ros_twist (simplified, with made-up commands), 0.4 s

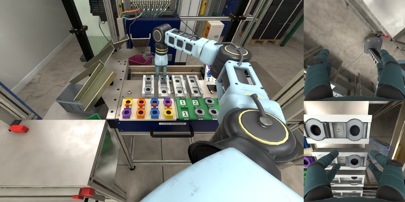R 519 -482 65, 0 0 -100, 76 -65 0, 72, tips 19 -44 131, 19 44 131, -19 44 131, -19 -44 131. L 328 464 448, 0 0 -100, 0 -100 0, 112, tips 19 66 131, 19 -66 131, -19 -66 131, -19 66 131. Base. Head -42 48. Camera 111 -53 504, 50 -45 -75, -67 -74 0

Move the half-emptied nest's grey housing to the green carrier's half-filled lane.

right_twist: {linear: {x: 0.001, y: -0.003, z: -0.046}, angular: {x: 0.00, y: 0.00, z: 0.00}}
right_gripper: {position: 0.041}
right_thumb: {thumb_x: 0.000, thumb_y: 0.043, thumb_z: 0.001}
right_index: {index_x: 0.000, index_y: -0.041, index_z: 0.000}
right_middle: {middle_x: 0.000, middle_y: -0.043, middle_z: 0.001}
right_ring: {ring_x: 0.000, ring_y: 0.043, ring_z: 0.001}
left_twist: {linear: {x: 0.000, y: 0.000, z: 0.000}, angular: {x: 0.00, y: 0.00, z: 0.00}}
left_gripper: {position: 0.112}
left_thumb: {thumb_x: 0.000, thumb_y: 0.000, thumb_z: 0.000}
left_index: {index_x: 0.000, index_y: 0.000, index_z: 0.000}
left_middle: {middle_x: 0.000, middle_y: 0.000, middle_z: 0.000}
left_ring: {ring_x: 0.000, ring_y: 0.000, ring_z: 0.000}
cmd_vel: {linear: {x: 0.000, y: 0.000}, angular: {z: 0.000}}
head: {pan: 0.00, tilt: 0.00}
